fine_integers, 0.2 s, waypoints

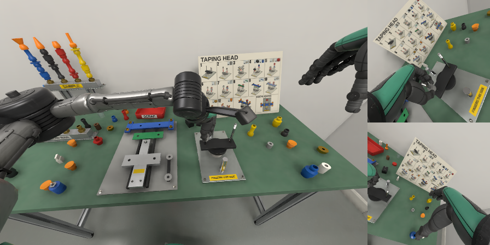R 460 -223 276, -1 0 -100, 99 16 -1, 96, tips 15 -12 123, 21 106 124, 4 106 125, -13 107 122, -28 104 102. L 454 14 104, 0 0 -100, -97 26 0, 12, tips 15 -33 124, 23 -61 126, 6 -59 124, -10 -43 56, -22 -41 51. Base. Head 12 31. Camera 165 18 405, 74 18 -65, 20 -98 -4
46006,-22279,27568,-20340,-23879,59,9600,1494,-1205,12306,2111,10565,12424,395,10633,12532,-1254,10669,12163,-2815,10436,10223,45359,1386,10362,19141,-24897,-18,1199,1503,-3284,12398,2342,-6052,12580,616,-5914,12437,-1010,-4292,5604,-2200,-4136,5114,0,0,0,2079,5399

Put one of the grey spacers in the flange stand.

46014,-22272,27567,-20340,-23880,58,9600,1492,-1200,12307,2112,10562,12425,393,10631,12533,-1256,10666,12164,-2816,10434,10224,45384,1381,9825,19137,-24903,-20,0,1563,-3997,12178,2232,-5487,12346,613,-5650,12424,-1020,-4314,5573,-2142,-4154,5188,1,1,0,2075,5400
